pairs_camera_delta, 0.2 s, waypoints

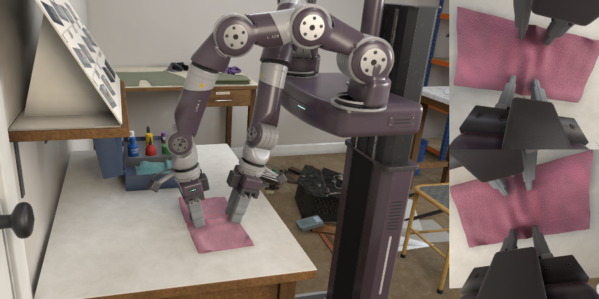R 24 171 1148, -32 92 25, -27 -34 90, 34. L -72 178 1123, 16 90 39, 28 34 -90, 34. Base. Camera 574, 3 -94 -35

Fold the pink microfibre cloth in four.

R: position x=+0 y=+2 z=+2 rotation rx=-0.1 ry=+0.0 rz=-0.2 grip=-1 | L: position x=+0 y=+2 z=+1 grip=-5 | base forward=+0 left=+0 turn_left=+0.0
